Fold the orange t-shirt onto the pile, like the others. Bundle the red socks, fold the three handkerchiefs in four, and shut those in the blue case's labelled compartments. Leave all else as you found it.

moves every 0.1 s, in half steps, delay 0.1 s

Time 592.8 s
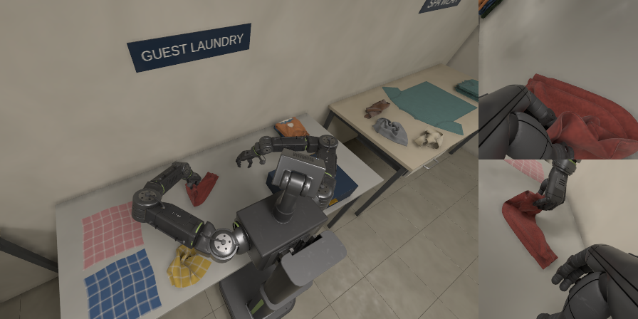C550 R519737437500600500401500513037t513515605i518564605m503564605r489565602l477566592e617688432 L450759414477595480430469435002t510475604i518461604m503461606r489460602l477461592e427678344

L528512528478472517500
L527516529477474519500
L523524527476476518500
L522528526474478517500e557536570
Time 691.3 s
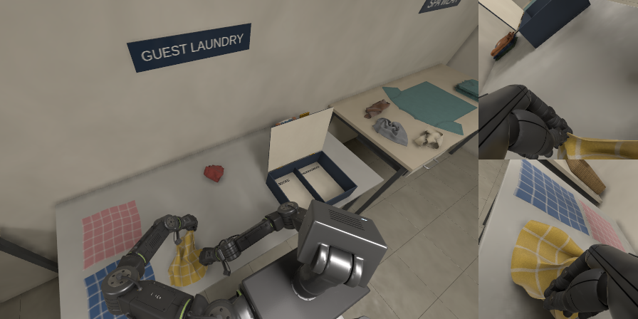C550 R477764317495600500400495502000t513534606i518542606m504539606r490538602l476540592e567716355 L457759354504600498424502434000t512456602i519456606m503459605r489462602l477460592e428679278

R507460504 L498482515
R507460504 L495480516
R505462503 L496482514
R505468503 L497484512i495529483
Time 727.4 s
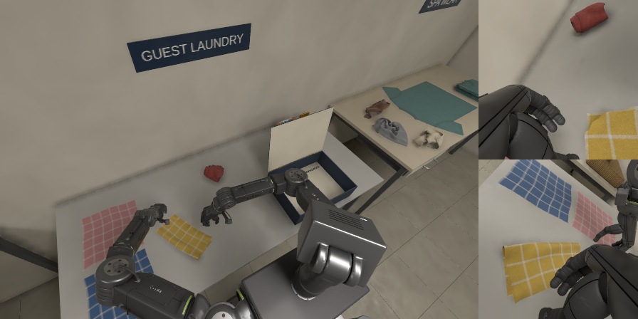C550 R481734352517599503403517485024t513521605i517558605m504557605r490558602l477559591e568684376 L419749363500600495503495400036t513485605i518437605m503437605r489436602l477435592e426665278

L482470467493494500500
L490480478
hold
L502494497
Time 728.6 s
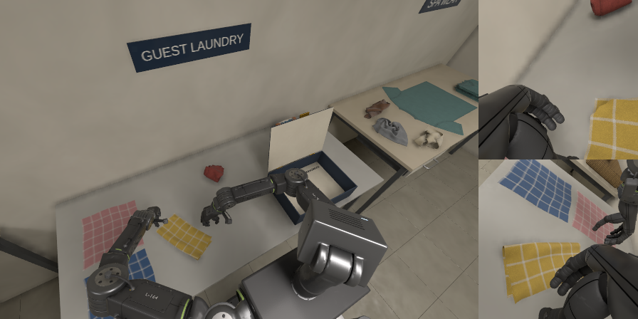C550 R481734352517599503403517485024t513521605i517558605m504557605r490558602l477559591e568684376 L416748360502600492523492403041t512488605i518434605m503434605r489433602l477432592e425665275

L513532514502458501500e510522534
L512532516503458502500
L513532517503458502500
L512532516502458501500
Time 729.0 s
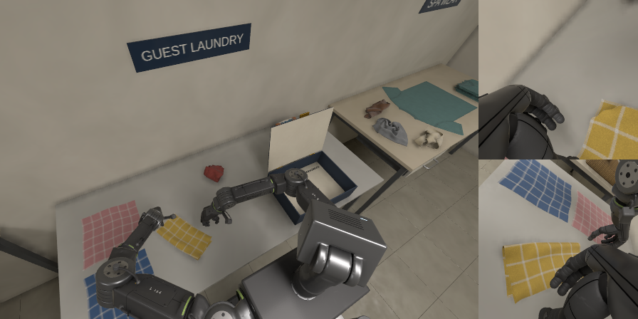C550 R481734352517599503403517485024t513521605i517558605m504557605r490558602l477559591e568684376 L418755363503600494549493413041t512488605i518434605m503434605r489433602l477432592e427669281

L513532514501458503500
L512532516501458503500
L512532516501458503500
L512532516502460501500
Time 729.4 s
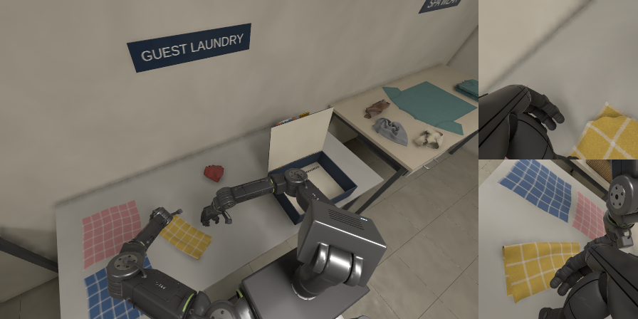C550 R481734352517599503403517485024t513521605i517558605m504557605r490558602l477559591e568684376 L420760366504600495567494426041t512488605i518434605m503434605r489433602l477432592e430674285

L512526511502466501500
L509520508502474501500
L505510503501484503500
hold
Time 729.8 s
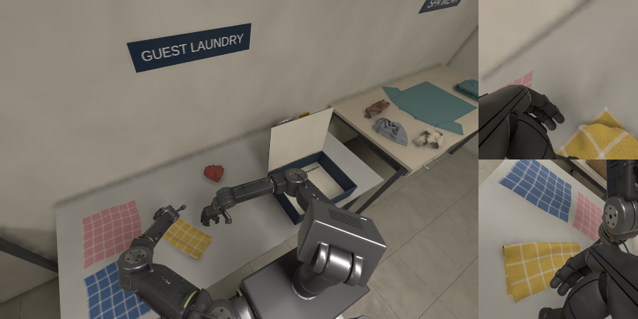C550 R481734352517599503403517485024t513521605i517558605m504557605r490558602l477559591e568684376 L421765368505600497581494441041t512488605i518434605m503434605r489433602l477432592e433679291

hold
L503498499
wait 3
L501498498
L500500500
hold
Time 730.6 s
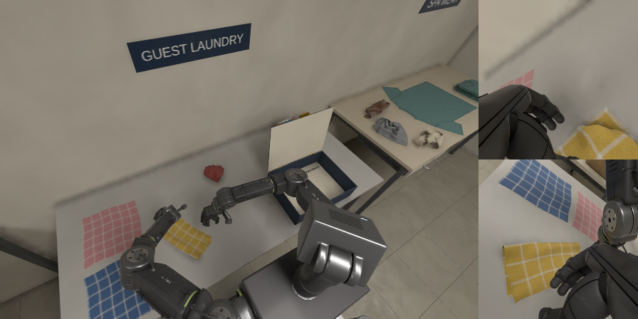C550 R481734352517599503403517485024t513521605i517558605m504557605r490558602l477559591e568684376 L421765368504600497582495443041t512488605i518434605m503434605r489433602l477432592e434679292

hold
hold
L503502499
L503510499
L503518499e509508512
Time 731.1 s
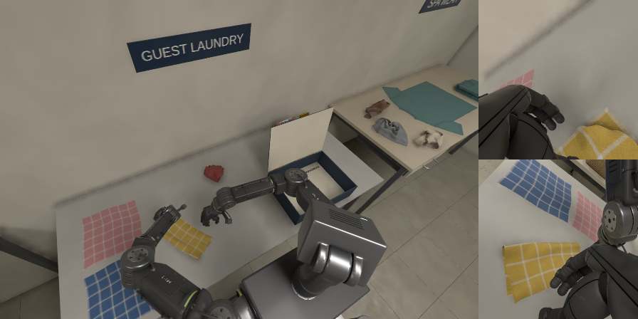C550 R481734352517599503403517485024t513521605i517558605m504557605r490558602l477559591e568684376 L421766368504600497582495443041t512488605i518434605m503434605r489433602l477432592e434680292

L503526499
L501528498
L501530498
L501524498
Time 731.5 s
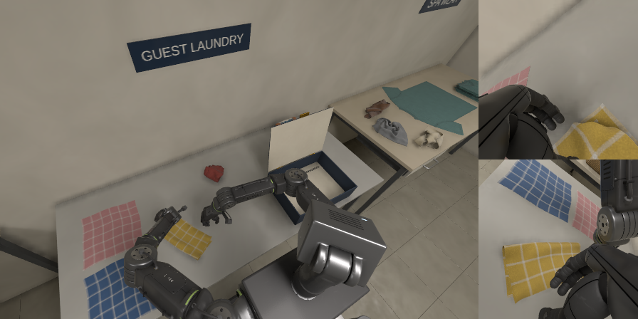C550 R481734352517599503403517485024t513521605i517558605m504557605r490558602l477559591e568684376 L421770368504600497582495443041t512488605i518434605m503434605r489433602l477432592e435682293

L503518499
L503510499
hold
hold
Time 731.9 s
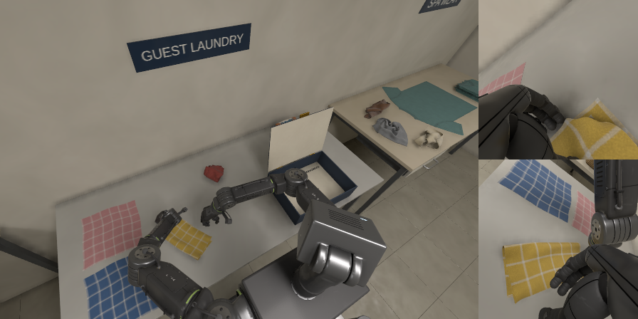C550 R481734352517599503403517485024t513521605i517558605m504557605r490558602l477559591e568684376 L421774368504600497582495443041t512488605i518434605m503434605r489433602l477432592e437684294

L504500498t500496500i500503500m500503500r500503500l500502500
Lt500494500i500505500m500505500r500505500l500504500
L505500496t500494500r500505500l500504500
L507500495t500495500i500505500m500505500r500505500l500505500
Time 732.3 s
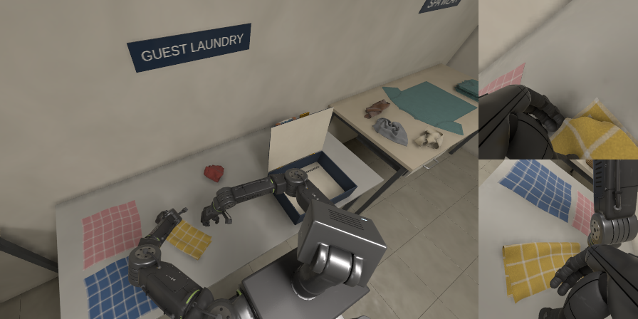C550 R481734352517599503403517485024t513521605i517558605m504557605r490558602l477559591e568684376 L421774368504600497582495443033t513483605i518437605m503438605r489437602l477435592e437685294

Lt500495500i500505500m500505500r500505500l500505500
L507500495t500496500m500505500r500505500l500505500
Lt500496500i500505500m500505500r500505500l500505500
L506500494t500495500i500505500m500505500r500505500l500505500
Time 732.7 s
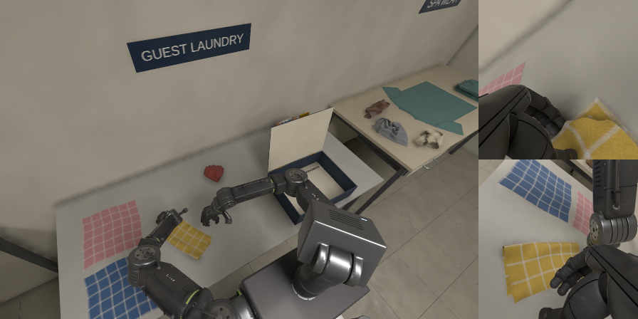C550 R481734352517599503403517485024t513521605i517558605m504557605r490558602l477559591e568684376 L422774368504600497582495443024t513478605i518441605m503443605r489443602l476441592e437685294

L506500494t500495500m500505500r500505500l500505500
Lt500495500i500505500m500505500r500505500l501506500
L506500497t500495500i500505500m500505500r500505500l501506500
L506500497t500495500i500505500m500505500r500505500l500506500
